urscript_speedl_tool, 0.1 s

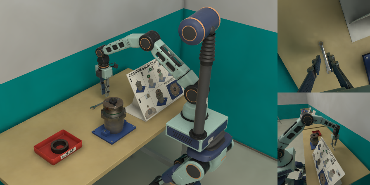R -202 1187 1950, 1 100 0, 69 -1 -73, 26. Base. Camera 1259, 0 52 85, 100 -1 0

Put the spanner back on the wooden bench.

speedl(in_tool([0.002, 0.029, -0.205, 0.00, 0.00, 0.00]), a=5)
rq_move(206)
set_base([0.000, 0.000, 0.00])
